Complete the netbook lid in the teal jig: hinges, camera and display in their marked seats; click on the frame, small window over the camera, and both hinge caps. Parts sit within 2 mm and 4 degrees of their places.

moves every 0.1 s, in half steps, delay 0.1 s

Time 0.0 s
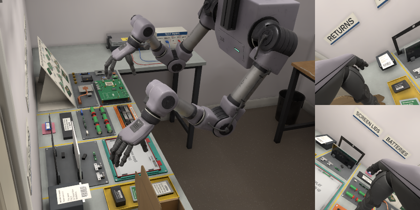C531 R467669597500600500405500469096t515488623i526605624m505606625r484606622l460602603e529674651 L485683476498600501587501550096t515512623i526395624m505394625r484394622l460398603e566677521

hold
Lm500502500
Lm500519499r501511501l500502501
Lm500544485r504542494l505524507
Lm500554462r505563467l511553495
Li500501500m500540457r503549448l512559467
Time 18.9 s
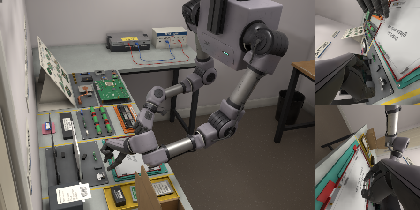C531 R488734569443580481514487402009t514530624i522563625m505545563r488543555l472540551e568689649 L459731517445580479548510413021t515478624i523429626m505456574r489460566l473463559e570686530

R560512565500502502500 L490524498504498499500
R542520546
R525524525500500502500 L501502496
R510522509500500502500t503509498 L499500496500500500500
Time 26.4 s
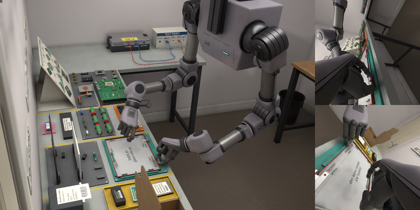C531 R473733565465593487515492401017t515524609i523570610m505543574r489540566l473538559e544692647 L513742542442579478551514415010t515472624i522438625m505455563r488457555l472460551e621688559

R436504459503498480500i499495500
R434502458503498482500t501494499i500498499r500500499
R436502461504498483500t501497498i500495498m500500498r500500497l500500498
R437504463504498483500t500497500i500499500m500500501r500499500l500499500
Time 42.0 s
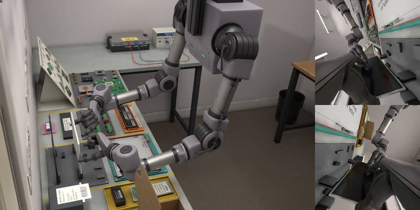C531 R426715555427536442558488420055t515498624i525592626m505544574r489540566l473537559e518690629 L438714518406535503501512401054t515502624i525408625m505457574r489459566l473462559e556690515

R537492509513504466500 L533492515511496466500t500491501
R539498508516504463500t500510500 L536498513509496463500t500490501
R539498510516504463500 L535500515510496461500
R539502510516504463500t500510500 L537502516510496459500
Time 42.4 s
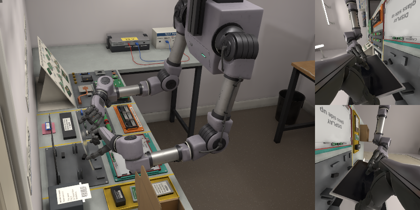C531 R433713558435556448552484416054t515499624i525592626m505544574r489540566l473537559e521691633 L445713521416555502508517402054t515501624i525408625m505457574r489459566l473462559e560691513

R539508510516504463500t500510501 L537506516510496459500
R541514510518502461500 L539512516510498459500t500489500
R541518510518502461500 L539518516512498460500
R540520512516502463500 L539520518512498460500
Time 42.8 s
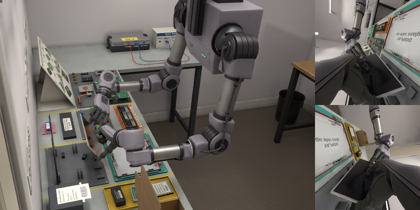C531 R441716560451576458545481413053t515500624i525592626m505544574r489540566l473537559e521691634 L453715523435576504517520403053t515501624i525408625m505457574r489459566l473462559e562691512

R541522510516502463500t500510501 L539522516512498460500t500490501
R543522511514500460500t499511501 L541522517512500460500
R541522510512500460500 L539522516512500462500
R540524512512500460500t500511501 L539522516514500462500
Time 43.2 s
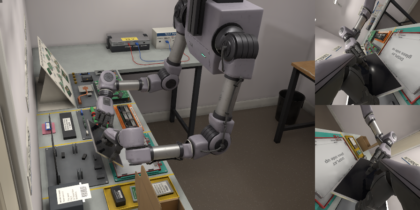C531 R451721563472591468538480410053t515500624i525592626m505544574r489540566l473537559e520691634 L463721527458590510524522405053t515500624i525408625m505457574r489459566l473462559e561691512

R540524512512498460500 L539524516514500460500
R540524512512498460500 L539526516514500460500
R541526510514500460500 L537526516516500461500t501489501
R543530511514500460500t501510501 L541530517516500461500
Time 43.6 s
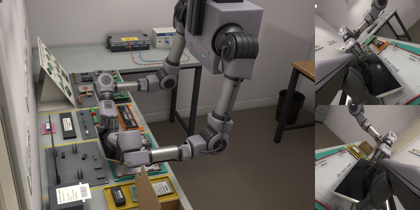C531 R460726567499597476533478408052t514500624i525592626m505544574r489540566l473537559e519690634 L472726530484597518530522407053t514500624i525408625m505457574r489459566l473462559e560691511

R543532511512500460500 L541532517514500460500
R539534510511500464500 L537534516514500462500
R535534509511500466500 L533534515513500466500
R528530505509500473500 L526530513511500474500
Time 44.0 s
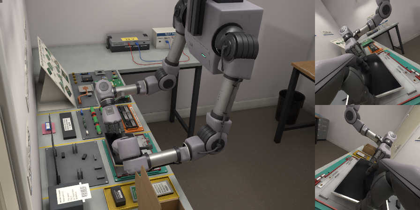C531 R469733570525596485527479406053t514500624i525592626m505544574r489540566l473537559e517690632 L481733533510596528537522410052t515500624i525408625m505457574r489459566l473462559e558690511

R520522503505500481500t502510501 L516520508506500483500
R510510501502500490500 L507510506504500491500
Lt502490501
hold
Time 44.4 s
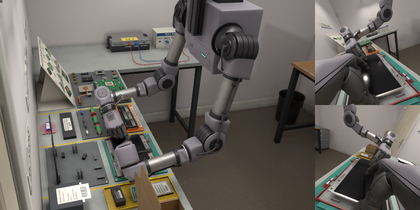C531 R474737571538592489524479405053t515500625i525592626m505544574r489540566l473537559e516690631 L485737534523592532539521411052t514500624i525408625m505457574r489459566l473462559e556690511

hold
R501502496500500500500 L501502504500500500500
R501506496502498500500 L501506504498500500500
R501508496506496501500t501511500 L499510504496500499500
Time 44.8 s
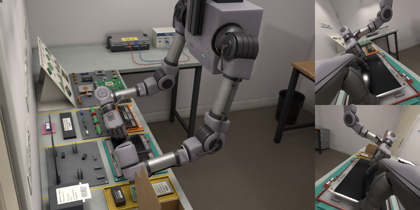C531 R474737571538592490524480405053t515500625i525592626m505544574r489540566l473537559e516690631 L486737534523592532539521411052t515500625i525408625m505457574r489459566l473462559e556690511

R499510496508496502500 L499512506494502499500
R500510494507496504500 L499510506492502498500
R501510494507498504500t500510500 L499510506491502496500
R503510495508498502500 L499510504493502496500
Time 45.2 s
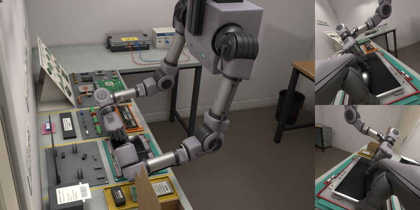C531 R473740571537593496527485405052t515501624i525592626m505544574r489540566l473537559e515690630 L486740535525593528539517409052t515500625i525408625m505457574r489459566l473462559e556690513

R503510497508498502500 L499508504492504498500
R502506499506498501500t501509501 L500506502494502499500t500490500
R502504500506498501500 L502506500494502499500
R501504504506496501500t500508501 L503504497495502497500
